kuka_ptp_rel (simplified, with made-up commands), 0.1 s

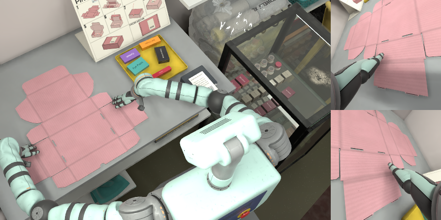R joints 61 16 -52 64 71 -79 33, 549 -3 861, -18 -15 -97, 75 62 -24, 24, tips 46 87 62, 23 119 83, 1 129 85. L joints 42 58 -31 57 102 -88 -19, 511 480 873, -29 25 -92, -71 59 38, 27, tips 47 -87 63, 23 -121 81, -2 -132 82. Torso joints 300. Base. Camera -184 379 2340, 39 -30 -87, -50 -86 7

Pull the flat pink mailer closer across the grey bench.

R: PTP_REL {A1 -0.40, A2 1.66, A3 -0.28, A4 2.56, A5 2.61, A6 -3.24, A7 -1.05}
R: GRIP(22.8)
R: SET_middle({middle_x 1.6, middle_y 2.4, middle_z -3.2})
L: PTP_REL {A1 -1.38, A2 1.35, A3 -0.45, A4 4.00, A5 0.62, A6 -1.31, A7 1.35}
L: GRIP(26.3)
L: SET_middle({middle_x 1.3, middle_y 0.4, middle_z 0.5})
